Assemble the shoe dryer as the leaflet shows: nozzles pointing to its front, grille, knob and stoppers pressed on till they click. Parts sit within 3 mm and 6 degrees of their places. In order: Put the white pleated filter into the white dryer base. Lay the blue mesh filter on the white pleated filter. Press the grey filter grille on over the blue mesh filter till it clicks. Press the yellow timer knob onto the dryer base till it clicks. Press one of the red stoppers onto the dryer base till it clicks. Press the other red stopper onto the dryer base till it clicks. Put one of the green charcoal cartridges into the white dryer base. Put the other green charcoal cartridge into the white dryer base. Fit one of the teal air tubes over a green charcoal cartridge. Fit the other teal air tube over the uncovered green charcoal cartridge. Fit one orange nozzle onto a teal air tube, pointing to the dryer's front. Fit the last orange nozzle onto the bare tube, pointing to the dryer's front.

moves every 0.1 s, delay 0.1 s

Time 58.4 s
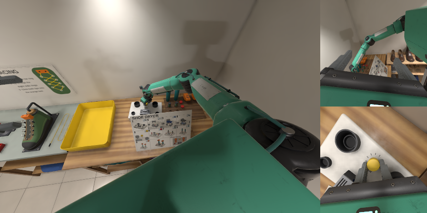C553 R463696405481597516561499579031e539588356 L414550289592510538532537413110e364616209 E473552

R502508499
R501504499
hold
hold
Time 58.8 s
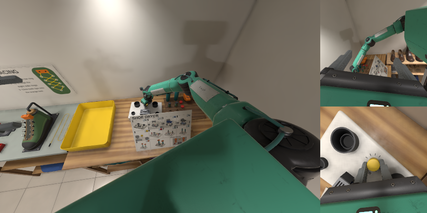C553 R463699405481597516561499579031e538591355 L414550289592510538532537413110e364616209 E473552

R501500499
R501501499500500500490
R501505499
R501510499
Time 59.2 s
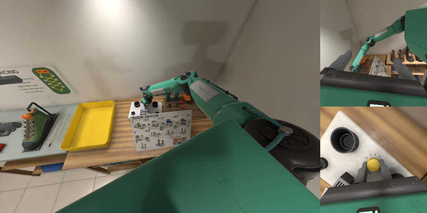C553 R463699406481597516561499579031e537591355 L414550289592510538532537413110e363616210 E473552

R501515499
R500519500
R501519500
R501518500
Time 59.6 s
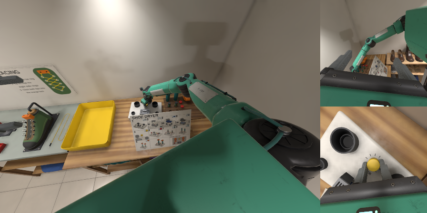C553 R462700408480597517561499579031e535593357 L413550290592510538532538413110e363616212 E473552

R501512499499500499500
R502504499
R502500498
R502496498
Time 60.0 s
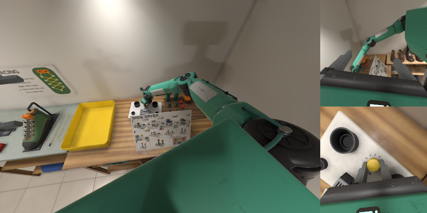C553 R463699406481597516561499579030e537591355 L414550290592510538532537413110e363616210 E473552

hold
hold
hold
hold
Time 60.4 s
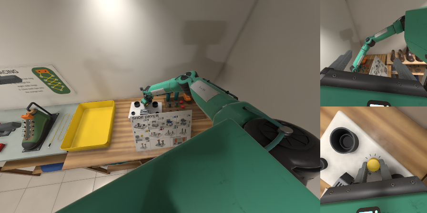C553 R464699405481597516561499579030e538591355 L414549289592510538532537413110e364616209 E473552

R501495498500500500515
hold
hold
hold
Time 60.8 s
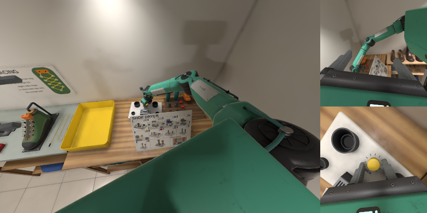C553 R464698405481597516561499579045e538590356 L414549289592510538532537413110e364616209 E473552

hold
R501500499
hold
hold
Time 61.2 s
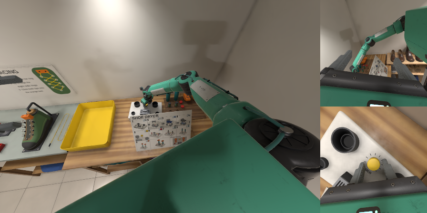C553 R464699405481597516561499579045e538590355 L414550289592510538532537413110e364616209 E473552

R503490498
R506481497500501500506
R514474498500504501500
R523471500500508501500
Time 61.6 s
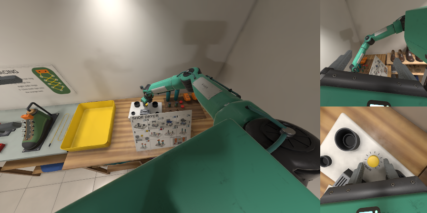C553 R466692405481597517563499577051e543584358 L414550289592510538532537413110e364616209 E473552

R533474503500513501500
R539479504501516501500e528476506
R542485504501518501500
R542488505501518501500
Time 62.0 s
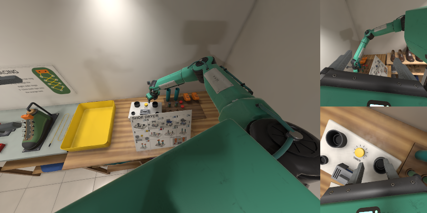C553 R480683407483596521577499564051e554575361 L414550289592510538532537413110e363616209 E473552

R545492506500518500500e535500497
R545494507501518500500
R546498506501517501500
R545499507501517501500
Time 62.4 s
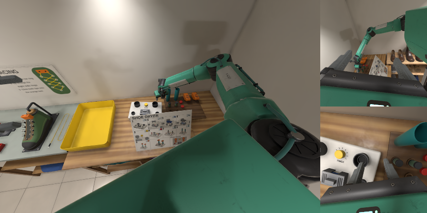C553 R498680410489596526592500540051e569571360 L414549289592510538532537413110e363616209 E473552

R545501507501518500500
R544503507502518500500
R544507506502518500500e516501495
R544510506501518500500
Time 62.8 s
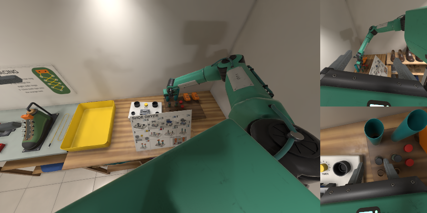C553 R520683414496595531599500511051e583571357 L414550289592510538532537413110e363616209 E473552

R542512508501517500500
R541515508502517500500
R538519508502518499500
R536523508501518499500
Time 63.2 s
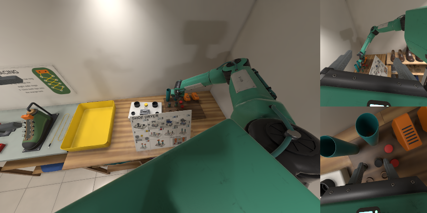C553 R537690419505594533599500484051e587575355 L414550289592510538532537413110e363616209 E473552

R529525507501514500500
R521524506501510500500e489517500
R513519503501505499500
R507512502501502500500
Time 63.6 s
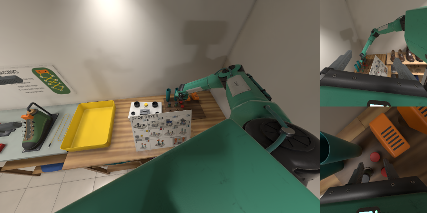C553 R547700422511594532595500468051e584582354 L414549289592510538532537413110e363616209 E473552

R503505500
hold
hold
hold
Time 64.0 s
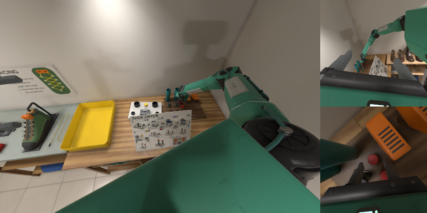C553 R548702422510594533595501468051e584583354 L414549289592510538532537413110e363616209 E473552

hold
hold
hold
R499499499
